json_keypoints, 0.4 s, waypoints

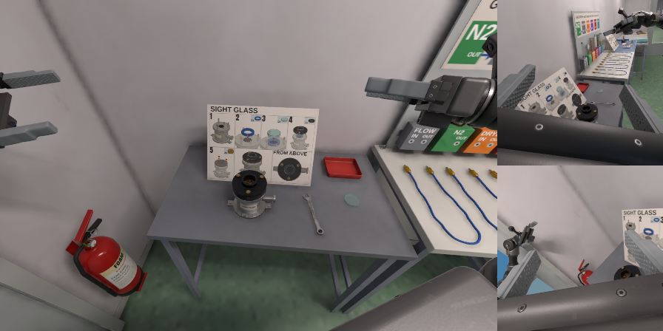R 387 -351 488, 77 63 -7, 55 -72 -41, 110. L 555 181 475, 0 -100 4, -94 -1 -34, 110. Base. Camera 129 -28 635, 69 -25 -68, -34 -94 0
{"right": {"points": [294.1, -427.0, 496.1, 350.9, -304.2, 514.1, 422.9, -398.5, 461.0]}, "left": {"points": [554.9, 300.7, 470.9, 493.8, 180.0, 453.0, 615.8, 181.6, 497.7]}, "base": [0.0, 0.0, 0.000]}

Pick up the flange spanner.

{"right": {"points": [387.4, -383.3, 432.9, 441.3, -258.8, 448.0, 489.0, -336.0, 354.9]}, "left": {"points": [554.3, 300.4, 471.4, 493.2, 179.7, 453.4, 615.2, 181.3, 498.2]}, "base": [0.1, 0.0, 0.000]}
